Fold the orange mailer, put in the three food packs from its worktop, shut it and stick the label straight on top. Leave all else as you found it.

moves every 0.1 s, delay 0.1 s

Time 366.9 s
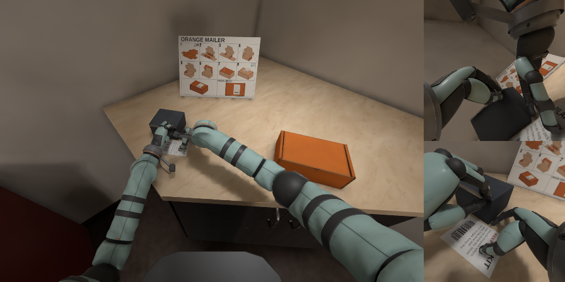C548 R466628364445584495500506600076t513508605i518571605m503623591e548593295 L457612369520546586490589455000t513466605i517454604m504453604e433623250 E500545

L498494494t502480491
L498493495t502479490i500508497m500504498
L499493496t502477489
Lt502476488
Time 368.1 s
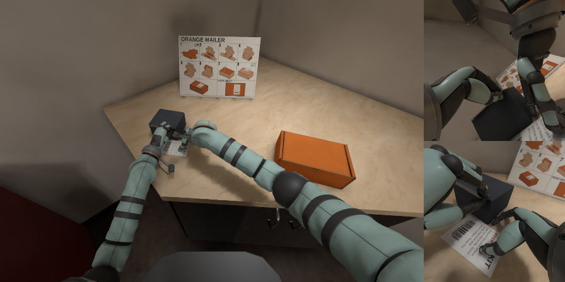C548 R465628364446584495500506600076t513508605i518571605m503623591e548593295 L457612368520546586490589455000t513467605i516456604m504454604e433623249 E500545

L498492495t503467481m500506497
L498492495t504466480i501513494
R500498497 L498491496t504466479i501513493
L498491495t504465478i502514493m500507497
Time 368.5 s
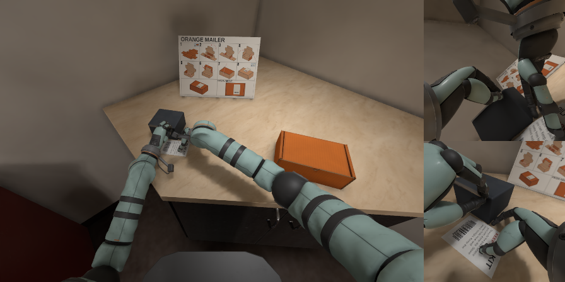C548 R465628364445584495500506600076t513508605i518571605m503623591e547593295 L456611368520546586489589455000t513467605i515456604m504455604e433623249 E500545

L498491495t504464477
Lt504463476
Lt505462475i501515492m501507496
L499493496
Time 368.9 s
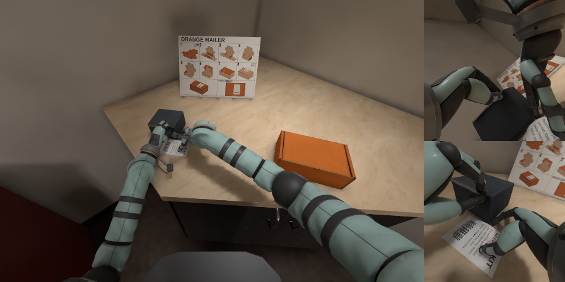C548 R465628364445584495500506600076t513508605i518571605m503623591e548593295 L456610368520546586490589455000t513467605i515457603m503455604e434623249 E500545

Lt505461473i501516491
hold
Lt505460472i499517491m500508496
Lt505459470i499517490
R501498497
R501497496 Lt504460472
hold
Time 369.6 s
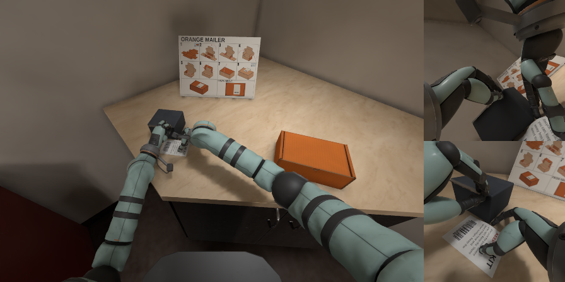C548 R465628364445584495500506600076t513508605i518571605m503623591e548593295 L456610368520546587490589455000t514467605i518456604m503455604e434623249 E500545

hold
hold
R500498497 L499493496
L499492496e506500500
R500498497 L498491495e506500500
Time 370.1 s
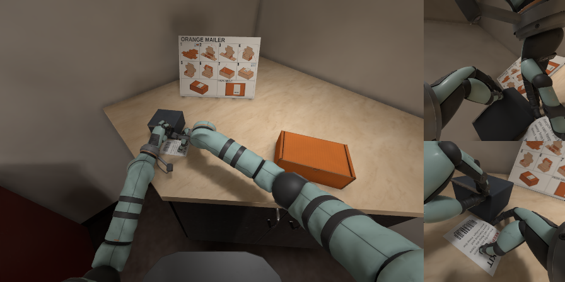C548 R465628363446584495500506600076t513508605i518571605m503623591e548594295 L455610368520546587490589455000t514467605i518456604m503456604e434623249 E500545

R500498496 Le504500500
R500498495 L499492495
R500498494 L499492496
R500498494 Lt504459471i498517491
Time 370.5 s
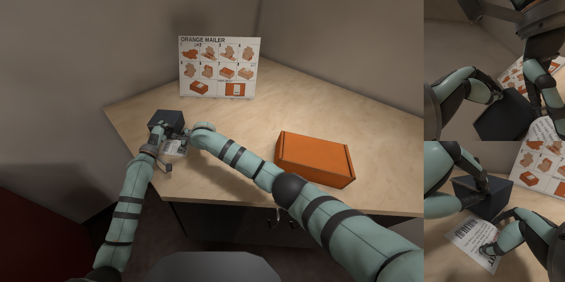C548 R465628363446584495500506600077t513508605i518571605m503623591e548594295 L455609368520546587490589455000t514467605i518456604m503456604e435623248 E500545

R500498495
hold
hold
R500496496
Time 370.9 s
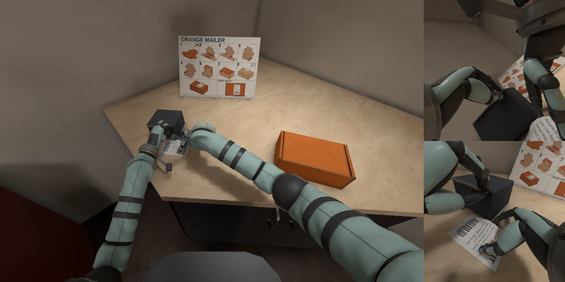C548 R465628362445584495500506600077t513508605i518572605m503623591e548595294 L455609368520546587490589455000t514467605i518456604m503456604e435623249 E500545

R500495495
R499494495 L500494496
R499494494 Lt503459470
R499494493
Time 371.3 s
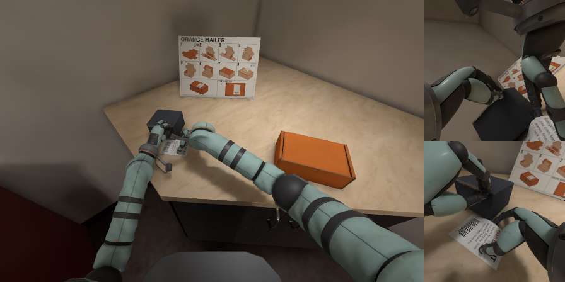C548 R464627361446584495500506600077t513508605i517572605m503623591e548595294 L455609368520546587490589455000t514467605i518456604m503456604e435623249 E500545

R499496494e501498502
hold
R500498497 Li498515492
hold
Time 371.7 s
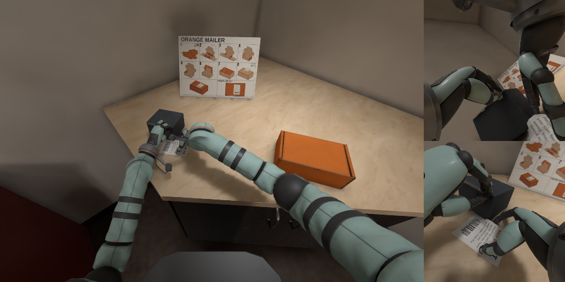C548 R464626360445584495500506600077t513508605i518572605m503623591e549595295 L455609368520546587490589455000t513466604i518457603m502455604e435623249 E500545

hold
R500499496 L501495499
R500499495 L502495499
R501499494 L503496500
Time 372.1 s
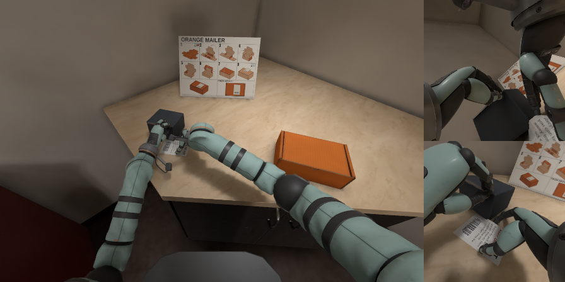C548 R464626359445584495500506600077t513508605i518572605m503623591e549595295 L455608368520546587490589456000t512466604i518457604m502455604e435623249 E500545

R501499494 L503497500
L502497500500500500500
hold
hold
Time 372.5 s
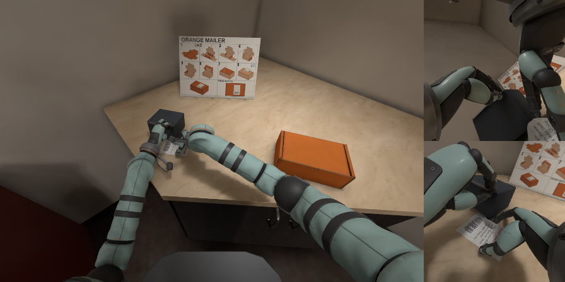C548 R464626358445584495500506600076t513508605i518571605m503623591e549596294 L456608369520545587490589456000t512466604i518457604m502455604e436623250 E500545

hold
L503498500
R502499499 L505499500
L507499501
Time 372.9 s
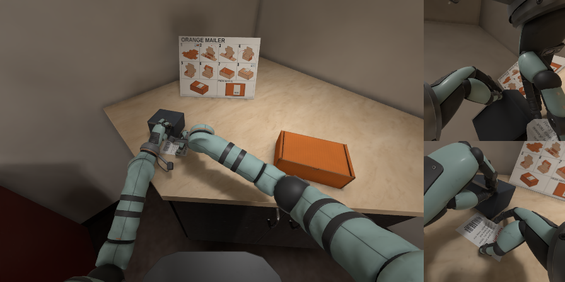C548 R464626358446584495500506600076t513508605i518571605m503623591e550596294 L456608369519545587490589456000t512466604i518457604m502455603e436623250 E500545

R501498499 L507498501
L507499501
L507499501
L507499501
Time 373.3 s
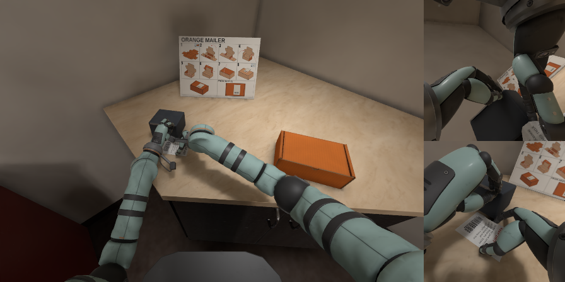C548 R464626358446584495500506600076t513508605i518571605m503623591e549596294 L458609370519545587490589456000t513466604i518457604m502455603e438623251 E500545

L506499501
hold
L503498500
hold
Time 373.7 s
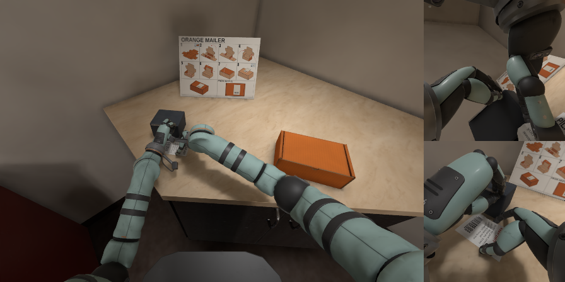C548 R464626358446584495500506600076t513508605i518571605m503623591e549596294 L459609371519545587490589456000t513466604i518457604m502455603e438623251 E500545

hold
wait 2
Lt504459469m502507498
R502499500
hold
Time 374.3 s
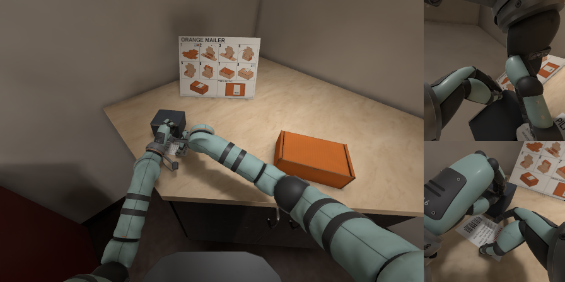C548 R464626358446584495500506600076t513508605i518571605m503623591e549596294 L460610371519545587490589456000t513466604i518456604m503455603e438623251 E500545

R501498499
hold
hold
L501499498
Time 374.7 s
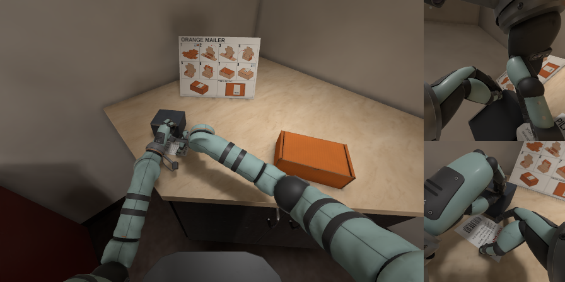C548 R464626358446584495500506600076t513508605i518571605m503623591e549596294 L460610371519545587490589456000t513466604i518456604m504455604e438623251 E500545

L500500497
L500501496m500507498
L500502497
L500502497
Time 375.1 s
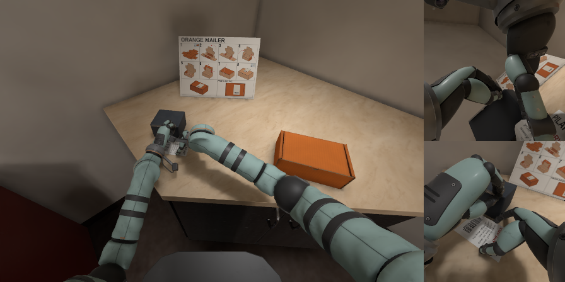C548 R464626359446584495500506600076t513508605i518571605m503623591e549596294 L459611370519545587490589456000t513466604i518456604m504454604e437623251 E500545

L500502498
hold
hold
hold
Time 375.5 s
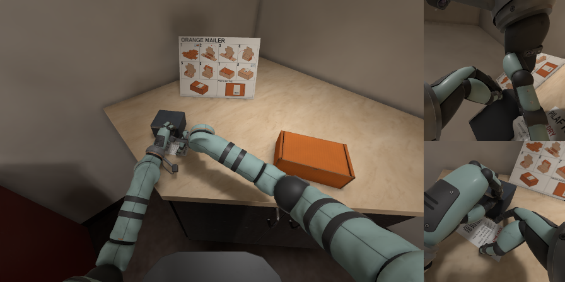C548 R464626359446584495500506600076t513508605i518571605m503623591e549596295 L459612369519545587490589456000t513466604i518456604m504454604e435623250 E500545

L501499499t500476488i499508496m500504499
L500499498t500501500i500501500m500501500
L500499497i500499500m500499500
L499498496t500501500i500499500m500498500
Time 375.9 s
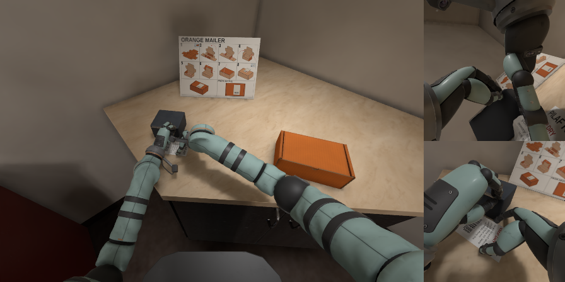C548 R464626359446584495500506600076t513508605i518571605m503623591e549596294 L459612369520545587490589456002t513468605i518454605m504454604e435623250 E500545

L495496490t500501500i500498500m500497500
L490494485t500502500i500498500m500497500
L485492486497503502500t500509500i500493500m500493500
L483492490494507504500t500508500m500495501
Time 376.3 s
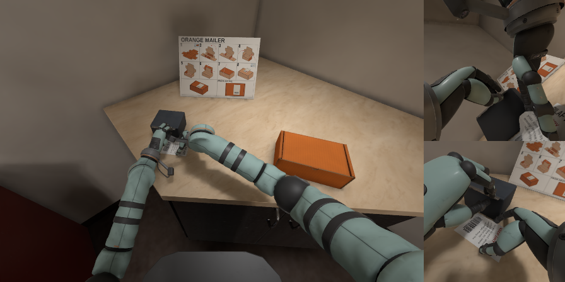C548 R464626359445584495500506600076t513508605i518571605m503623591e549596294 L456611365520546586489589455005t513469604i518452605m504450604e435624246 E500545

L481492494491510505500i500495501e468496506
L479492497489511506500t500502500e458491511
R499498499500502498500 L479493499489511507500m499499500e455487514
R498497499501503497500 L479492499489512507500e454482515
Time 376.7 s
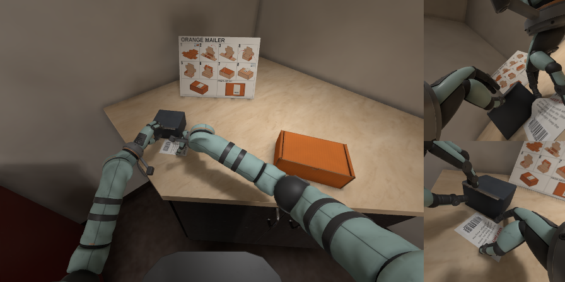C548 R464626359446584496501506600076t513508605i518571605m503623591e549595294 L446608362528562573472578444018t513476604i518446605m504446605e418621249 E500545

R498497499501503496500 L479492498489512506500e454478516
R498497498500504496500 L480491498489512506500
R498498498500504496500 L481492498489511507500i500499500
R499498499501503496500 L481492498489511507500
